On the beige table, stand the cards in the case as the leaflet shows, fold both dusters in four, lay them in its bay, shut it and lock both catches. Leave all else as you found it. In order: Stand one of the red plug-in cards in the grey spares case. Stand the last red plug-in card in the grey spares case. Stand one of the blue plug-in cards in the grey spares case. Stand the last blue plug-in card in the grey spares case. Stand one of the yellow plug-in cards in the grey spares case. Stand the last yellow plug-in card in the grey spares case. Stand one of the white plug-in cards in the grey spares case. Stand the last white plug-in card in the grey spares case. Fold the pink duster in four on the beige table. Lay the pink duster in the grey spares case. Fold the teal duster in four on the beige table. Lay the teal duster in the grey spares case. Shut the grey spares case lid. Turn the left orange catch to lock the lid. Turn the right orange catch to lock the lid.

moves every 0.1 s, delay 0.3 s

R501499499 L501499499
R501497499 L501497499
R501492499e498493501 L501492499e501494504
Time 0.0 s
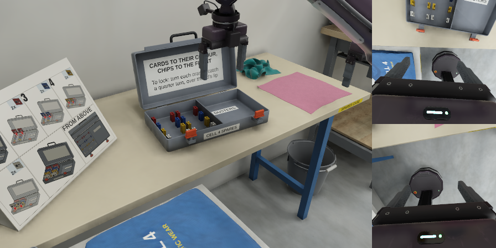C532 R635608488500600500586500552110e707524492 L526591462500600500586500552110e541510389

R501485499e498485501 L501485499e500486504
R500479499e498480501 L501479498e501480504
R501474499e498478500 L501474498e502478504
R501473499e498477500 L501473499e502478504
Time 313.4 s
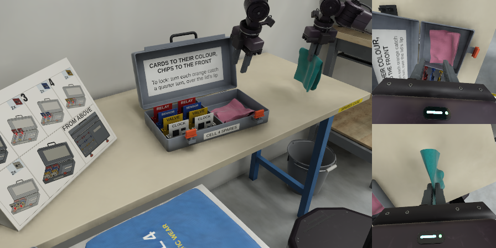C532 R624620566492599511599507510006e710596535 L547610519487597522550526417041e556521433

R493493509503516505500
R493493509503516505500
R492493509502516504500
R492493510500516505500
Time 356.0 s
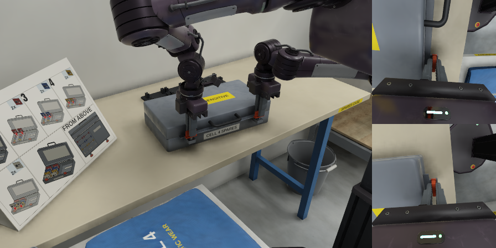C532 R564642495499600500545500411008e647596483 L506642465500600500546500411008e482537404

hold
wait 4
R501499500500498500500 L501499500500502500500
R501499500500496500500 L501499500500505500500
R501499500500494500500 L501499500500507500500
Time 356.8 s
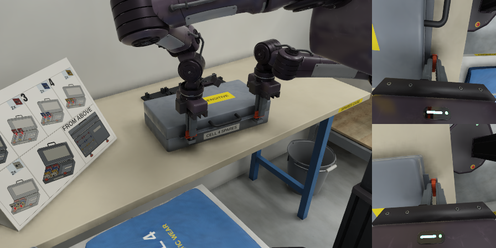C532 R564642495500600500545500411008e647596483 L506642465500600500546500411008e482537404

R501499500500492500500 L501499500500509500500
R501499500500491500500 L501499500500511500500
R502499500500491500500 L501499500500511500504
R502499500500491500500 L501499500500511500500
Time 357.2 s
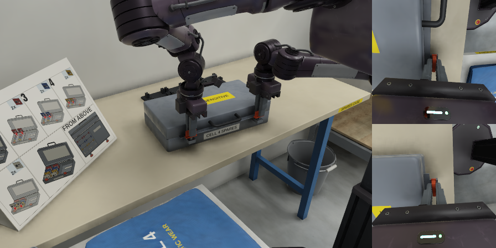C532 R564642495500600500553500415008e647596482 L506642465500600500539500408009e482537404

R502499499500491500500 L501499500500511500504
R502499499500492500500 L501499500500510500500
R502499499500495500500 L501499500500508500504
hold
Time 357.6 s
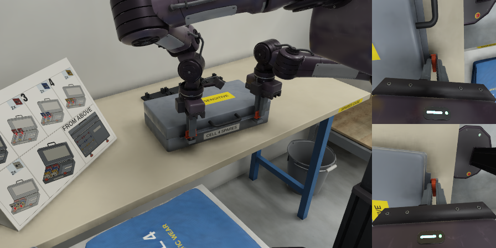C532 R564642495500600500564500423008e648596481 L506642465500600500527500404012e482537404

R502499499500499500500 L501499500500503500504
hold
hold
hold
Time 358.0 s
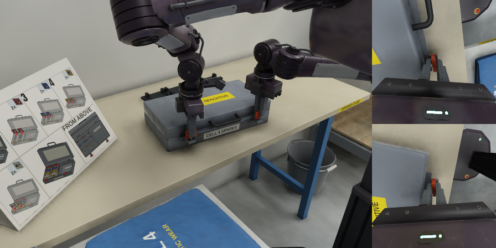C532 R564642495500600500568500427008e648596481 L506642465500600500521500402013e482537404

hold
R502499499500498500500 L501499500500498501500
R502499499500495500500 L501499500500494501500
R502499499500493500500 L501499500500490500500
R502499499500491500500 L502499500500488500500
R502499499500489500500 L502499500500486500504
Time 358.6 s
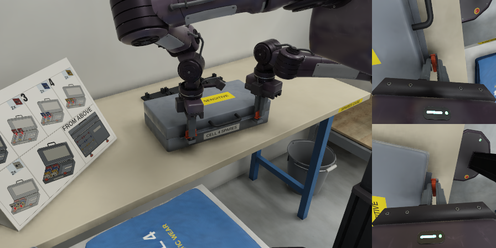C532 R564642495500600500570500428008e648596481 L506642465500600500524500403013e482537404

R502499499500489500500 L502499500500485500504
R502499499500489500500 L502499500500485500504
R502499499500489500500 L501499500500485500504
R502499499500489500500 L502499500500485500500
